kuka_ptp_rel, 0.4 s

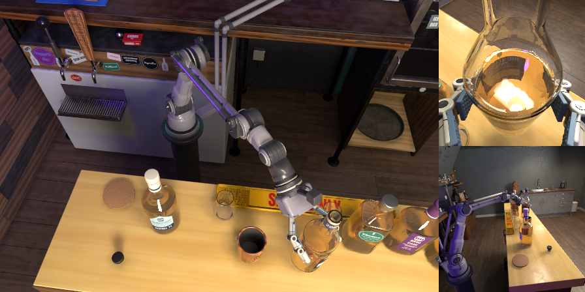R joints 7 24 87 3 32 0, 711 -80 166, 84 -8 -53, -12 -99 -5, 76. Camera 783 -432 928, -46 37 -81, 62 79 1

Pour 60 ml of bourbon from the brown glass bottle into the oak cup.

PTP_REL {A1 3.80, A2 -5.97, A3 -2.88, A4 8.66, A5 8.52, A6 3.14}
GRIP(66.1)
